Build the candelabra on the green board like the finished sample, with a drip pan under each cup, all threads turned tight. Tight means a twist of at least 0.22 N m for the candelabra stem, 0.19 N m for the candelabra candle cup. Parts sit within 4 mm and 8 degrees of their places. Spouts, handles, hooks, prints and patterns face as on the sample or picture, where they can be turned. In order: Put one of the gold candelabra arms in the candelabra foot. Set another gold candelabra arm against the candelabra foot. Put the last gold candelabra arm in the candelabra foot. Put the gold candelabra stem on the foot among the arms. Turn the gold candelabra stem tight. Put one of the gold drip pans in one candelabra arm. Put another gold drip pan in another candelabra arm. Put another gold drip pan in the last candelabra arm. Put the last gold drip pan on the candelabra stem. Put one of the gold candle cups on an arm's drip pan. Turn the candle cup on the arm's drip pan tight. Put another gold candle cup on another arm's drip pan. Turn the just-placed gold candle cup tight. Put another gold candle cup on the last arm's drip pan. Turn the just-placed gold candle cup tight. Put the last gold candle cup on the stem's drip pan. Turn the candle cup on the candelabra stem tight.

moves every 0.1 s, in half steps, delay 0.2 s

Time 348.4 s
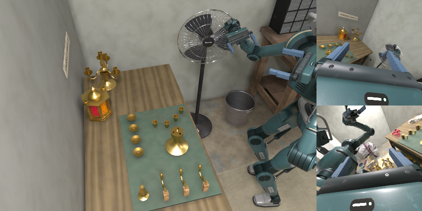C546 R607678525513507401407535490110e650729587 L609641445425513565562479576110e623692370

hold
R500494500 L500494500
R500480500e500482500 L500480500e500480500
R500464500e500464500 L500464500e500464500
R500452500e499454501 L500452500e500452500
R500452500e496454502 L500452500e499452501
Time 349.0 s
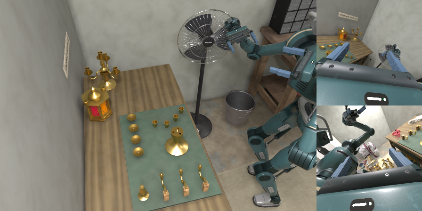C546 R607673525513507401407535490110e650725587 L609636445425513565562479576110e623688370

R500456500e497458500 L500456500e499456501
R500462500e501462499 L500460500e500460500
R500470500e507466498 L500470500e504470498
Re507480498
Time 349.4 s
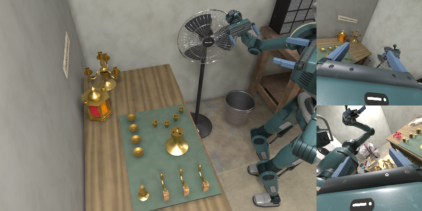C546 R607664525513507401407535490110e649716587 L609627445425513565562479576110e623678370

hold
hold
R500498500
hold
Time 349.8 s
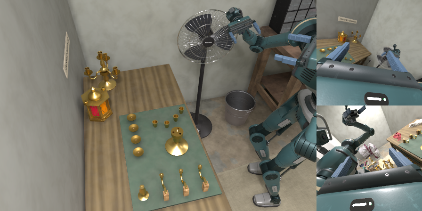C546 R607662525513507401407535490110e650714587 L609625445425513565562479576110e623676370

hold
B506501503
B516502509
B527503516
B538504522
